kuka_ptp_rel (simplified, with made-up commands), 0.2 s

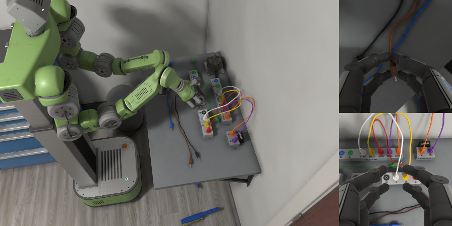R joints -9 -12 86 54 30 -110 132, 632 -134 195, 62 0 -79, 0 -100 0, 24, tips 18 -20 147, 18 20 147, -18 21 147, -18 -20 147. L joints -19 -16 82 47 59 -147 110, 478 59 48, 1 0 -100, -86 -52 -1, 0, tips 18 0 144, 18 -15 145, -18 -12 146, -18 10 146. Torso joints 675. Base. Camera 440 -899 1246, 3 56 -82, 99 -14 -6

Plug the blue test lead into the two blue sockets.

R: GRIP(24.1)
L: PTP_REL {A1 0.91, A2 2.82, A3 -3.08, A4 0.36, A5 0.29, A6 -0.32, A7 -8.32}
